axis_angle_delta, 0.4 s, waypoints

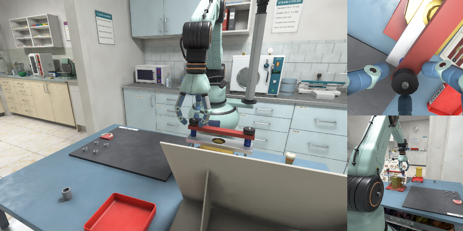R 555 61 1062, 1 0 -100, 100 6 1, 44, tips 0 -30 147, 27 15 147, -26 15 147. Base. Camera 1071 222 1262, -86 -39 -32, -41 91 0

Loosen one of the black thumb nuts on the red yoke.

position: 0.0 0.0 0.0; rotation: 0.01 0.00 -1.00 50.9; thumb: 0.0 0.0 0.0; index: 0.0 0.0 0.0; middle: 0.0 0.0 0.0
base: 0.0 0.0 0.0
